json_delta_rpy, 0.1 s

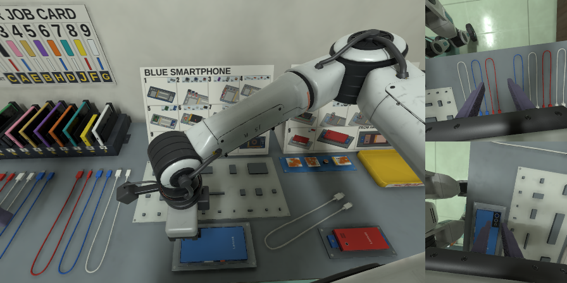R 317 -14 68, 1 -1 -100, 98 -22 1, 28. L 397 365 166, 0 0 -100, 20 98 0, 60. Base. Camera 147 -21 530, 66 -18 -73, -26 -97 0

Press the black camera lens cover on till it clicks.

{"right": {"position": {"x": -3.4, "y": -9.1, "z": 17.6}, "grip": 0.44}}
